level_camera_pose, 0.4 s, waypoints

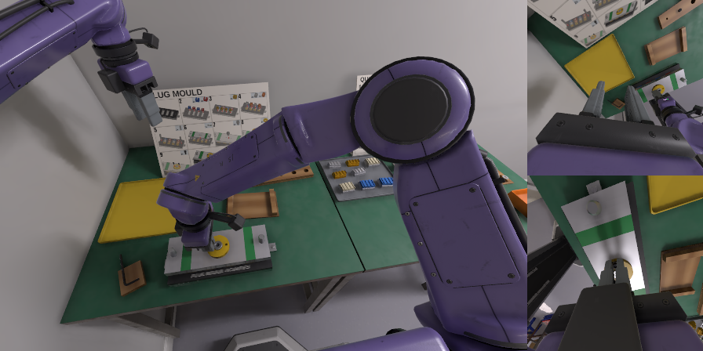R -139 510 226, 0 100 0, -4 0 100, 8. L -269 275 432, 0 100 0, 86 0 -51, 38. Base. Camera 596, 0 74 67, 100 0 0
R465628306500600500496500600008 L433569358500600500586500449038 B500500500

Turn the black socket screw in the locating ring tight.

R465628306500600500507500600000
